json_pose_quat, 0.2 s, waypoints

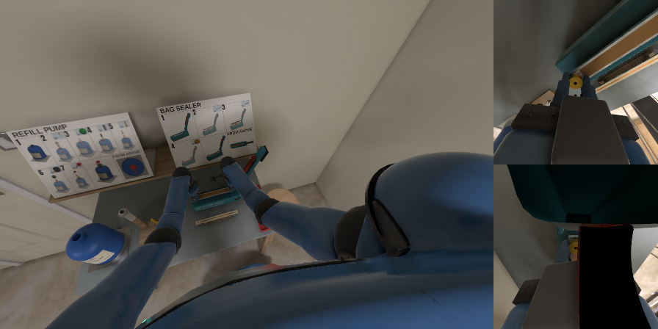R 577 -110 109, 0 0 -100, -99 -17 0, 25. L 592 100 109, 0 0 -100, -80 -60 0, 25. Base. Camera 101 -26 967, 56 -21 -80, -35 -94 0
{"right": {"position": [0.577, -0.110, 0.109], "rotation": [0.001, -0.764, 0.645, 0.002], "gripper": 0.025}, "left": {"position": [0.592, 0.100, 0.109], "rotation": [0.000, 0.893, -0.450, -0.001], "gripper": 0.025}, "base": [0.000, 0.000, 0.000]}

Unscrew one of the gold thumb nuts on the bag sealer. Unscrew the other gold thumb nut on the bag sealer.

{"right": {"rotation": [0.001, -0.892, 0.452, 0.000], "gripper": 0.016}, "left": {"position": [0.592, 0.100, 0.111], "rotation": [0.000, 0.972, -0.233, -0.001], "gripper": 0.016}}
